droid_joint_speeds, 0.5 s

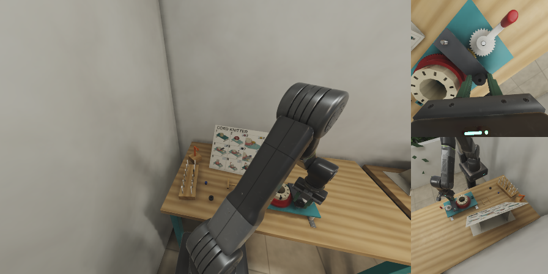R joints 49 42 91 0 46 -6, 331 -406 926, 0 0 -100, -68 -74 0, 35. Torso joints 502. Base. Camera -81 6 1562, 82 8 -57, 10 -100 0

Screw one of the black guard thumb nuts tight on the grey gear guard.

[0.00, 0.00, 0.00, 0.00, 0.00, -2.11, 0.68, 0.000, 0.000, 0.000, 0.000]
